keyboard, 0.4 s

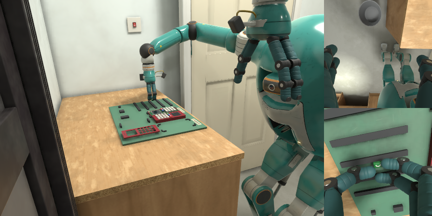R -70 318 1023, 2 100 -6, 21 -6 -98, 3, tips 0 -12 130, 12 13 131, -12 2 129. L 198 111 435, 0 100 0, -31 0 95, 126, tips 0 75 145, 12 -74 147, -12 -74 147. Base. Camera 354, -2 33 94, 100 5 0

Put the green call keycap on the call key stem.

R> d25 r9 s61 x3
